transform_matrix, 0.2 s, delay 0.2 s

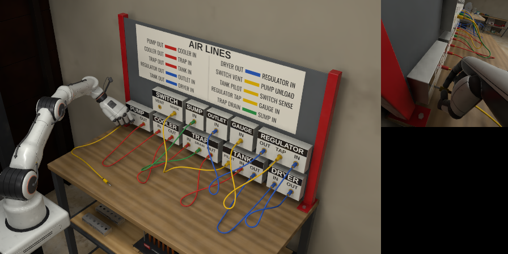R 823 194 60, 41 -2 -91, -7 -100 -1, 0, tips 24 52 154, 26 80 156, 10 64 89, -14 61 79, -31 60 72. Base. Camera -508 -1279 1251, 67 52 -53, 62 -79 0
matrix: 0.910 -0.069 0.409 0.823 -0.066 -0.998 -0.023 0.194 0.410 -0.006 -0.912 0.060; gripper: 0.000; thumb: 0.024 0.052 0.154; index: 0.026 0.080 0.156; middle: 0.010 0.064 0.089; ring: -0.014 0.061 0.079; little: -0.031 0.060 0.072
base: 0.000 0.000 0.000

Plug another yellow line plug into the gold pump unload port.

matrix: 0.909 -0.066 0.410 0.842 -0.062 -0.998 -0.023 0.194 0.411 -0.005 -0.912 0.061; thumb: 0.027 0.071 0.144; index: 0.030 0.062 0.146; middle: 0.010 0.064 0.088; ring: -0.014 0.060 0.079; little: -0.030 0.059 0.072
